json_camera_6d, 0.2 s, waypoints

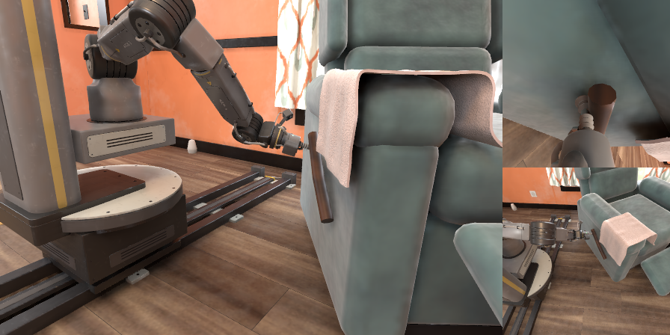R 178 -47 849, 95 31 -6, 19 -70 -69, 40. Base. Camera 571, 1 -96 -29
{"arm": {"position": [0.178, -0.047, 0.849], "rotation": [0.253, -0.640, 0.726, 0.190, -0.703, -0.686], "gripper": 0.040}, "base": [0.000, 0.000, 0.000]}

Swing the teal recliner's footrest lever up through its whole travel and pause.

{"arm": {"position": [0.183, -0.073, 0.818], "rotation": [0.254, -0.633, 0.731, 0.180, -0.712, -0.679], "gripper": 0.040}, "base": [0.000, 0.000, -0.001]}
